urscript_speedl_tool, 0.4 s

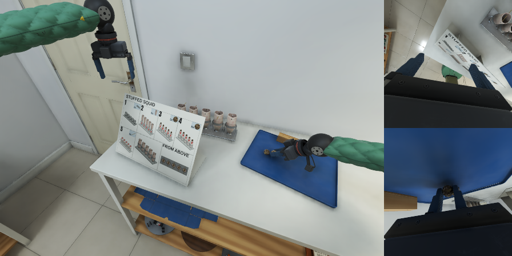R 401 608 556, -40 76 51, -79 0 -62, 25. L -299 263 657, 0 100 0, 100 0 0, 110. Base. Camera 637, 0 63 77, 100 0 0

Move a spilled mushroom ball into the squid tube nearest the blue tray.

speedl(in_tool([-0.006, -0.004, -0.018, 0.00, 0.47, 0.00]), a=5) # right
rq_move(199) # right
speedl(in_tool([-0.001, -0.001, 0.000, 0.00, 0.00, 0.00]), a=5) # left
rq_move(0) # left
set_base([0.000, 0.000, 0.000])
